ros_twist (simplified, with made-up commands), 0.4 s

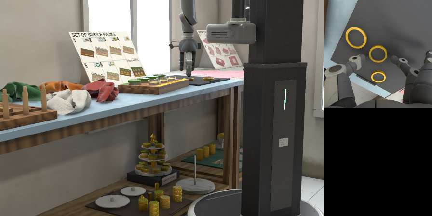R 553 15 51, -4 2 -100, 89 -45 -4, 70, tips 0 -47 174, 30 124 157, 0 46 176, -30 125 157. Base. Camera -1518 1248 277, 87 -45 -17, -46 -89 -1

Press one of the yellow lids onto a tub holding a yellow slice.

twist: {linear: {x: 0.000, y: 0.000, z: -0.056}, angular: {x: 0.00, y: 0.00, z: 0.00}}
gripper: {position: 0.053}
thumb: {thumb_x: 0.000, thumb_y: 0.014, thumb_z: -0.020}
index: {index_x: 0.000, index_y: 0.000, index_z: 0.000}
middle: {middle_x: 0.000, middle_y: -0.017, middle_z: -0.024}
ring: {ring_x: 0.000, ring_y: 0.000, ring_z: 0.000}
cmd_vel: {linear: {x: 0.000, y: 0.000}, angular: {z: 0.000}}
